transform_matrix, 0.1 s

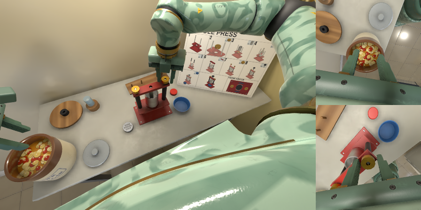R 401 -196 220, -1 0 -100, -58 -81 1, 38. L 362 261 253, 0 0 -100, -100 6 0, 41. Base. Head -26 60. Camera 123 -29 584, 45 -22 -87, -43 -90 0
right matrix: 0.813 -0.582 -0.006 0.401 -0.582 -0.813 -0.005 -0.196 -0.002 0.007 -1.000 0.220; gripper: 0.038
left matrix: -0.059 -0.998 0.001 0.362 -0.998 0.059 0.001 0.261 -0.001 -0.001 -1.000 0.253; gripper: 0.041
base: 0.000 0.000 0.000
head: -0.450 1.051

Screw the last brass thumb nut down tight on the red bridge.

right matrix: 0.985 -0.175 -0.002 0.402 -0.175 -0.985 0.001 -0.196 -0.002 -0.001 -1.000 0.221
left matrix: -0.059 -0.998 0.002 0.362 -0.998 0.059 0.001 0.261 -0.001 -0.001 -1.000 0.253
